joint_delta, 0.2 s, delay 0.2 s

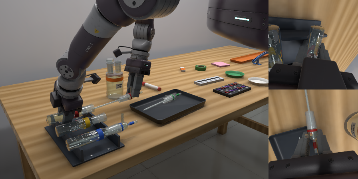R joints 49 51 48 79 -110 -20 -151, 311 -370 857, 19 28 -94, 55 -83 -13, 23. L joints -38 94 18 22 28 19 48, 526 -225 839, 28 -42 -86, 48 -72 50, 29. Torso joints 874. Camera 329 448 1183, -3 -93 -36, -100 3 0

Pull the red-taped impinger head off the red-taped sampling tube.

R528467548505517510453477 L504393612524546477449525
